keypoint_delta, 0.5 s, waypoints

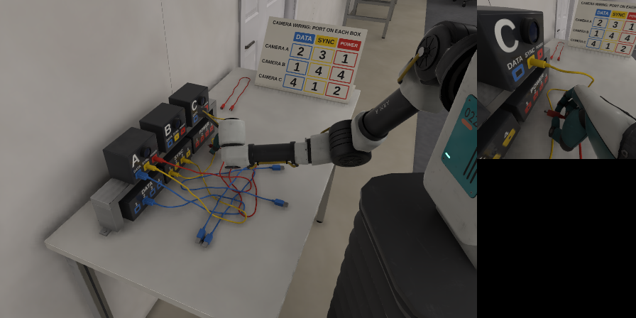R -75 696 943, -47 86 21, 41 0 91, 1, tips 17 34 106, 19 57 109, 7 45 62, -10 43 56, -22 42 51. Base. Camera 722, 0 62 79, 100 -1 0

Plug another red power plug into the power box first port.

R485505506503500504499500495t501505498i501494496m500500500r500500500l500500499 B500500500
